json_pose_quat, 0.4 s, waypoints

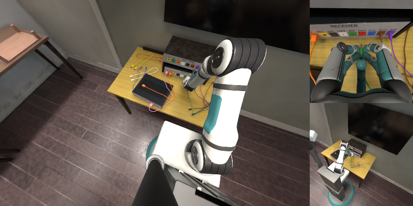R 643 139 869, 70 1 -71, -57 -60 -57, 20, tips 0 -22 147, 21 -7 147, 9 6 144, 12 -17 93, -9 -6 144. Base. Camera -1 210 1637, 39 16 -91, 37 -93 0
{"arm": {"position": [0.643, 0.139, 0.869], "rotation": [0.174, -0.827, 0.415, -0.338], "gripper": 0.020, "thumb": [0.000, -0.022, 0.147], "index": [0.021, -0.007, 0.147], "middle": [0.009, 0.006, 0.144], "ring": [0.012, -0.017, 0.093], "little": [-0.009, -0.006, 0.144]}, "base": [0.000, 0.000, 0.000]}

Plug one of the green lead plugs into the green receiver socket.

{"arm": {"position": [0.683, 0.173, 0.819], "rotation": [0.185, -0.828, 0.402, -0.344], "gripper": 0.005, "thumb": [0.000, -0.023, 0.146], "middle": [-0.003, -0.002, 0.135], "ring": [0.012, -0.017, 0.094], "little": [0.004, 0.002, 0.135]}}
